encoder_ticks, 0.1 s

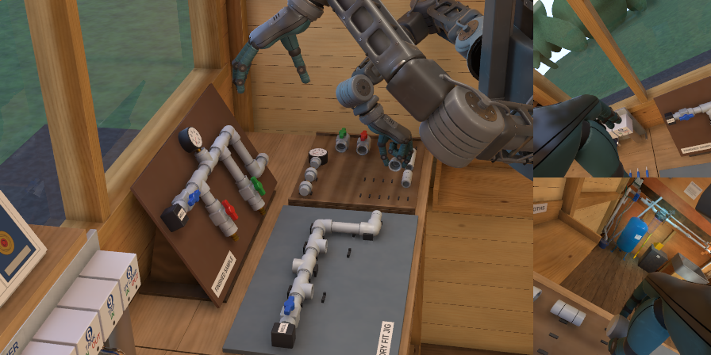R joints 43 90 -69 132 106 -87 -117, 220 -330 111, 0 -1 -100, -91 41 0, 16, tips 15 25 124, 15 69 125, 7 45 63, -10 43 56. L joints 111 34 -70 88 -104 101 -129, 567 143 553, 0 0 -100, -100 0 0, 96, tips 15 12 123, 21 -106 124, 4 -106 125, -13 -107 122. Torso joints 630. Base. Camera 686 1536 1107, -6 -88 -47, -99 10 -5
2542,3069,1258,3551,3252,1062,714,16,15,25,124,15,69,125,7,45,63,-10,43,56,3312,2435,1256,3051,868,3193,575,96,15,12,123,21,-106,124,4,-106,125,-13,-107,122,630,0,0,2048

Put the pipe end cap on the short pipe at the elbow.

2553,2934,1272,3533,3223,1025,809,1,16,42,120,17,53,121,7,45,63,-10,42,57,3312,2436,1256,3051,868,3193,575,96,15,12,123,21,-106,124,4,-106,125,-13,-107,122,630,0,0,2048
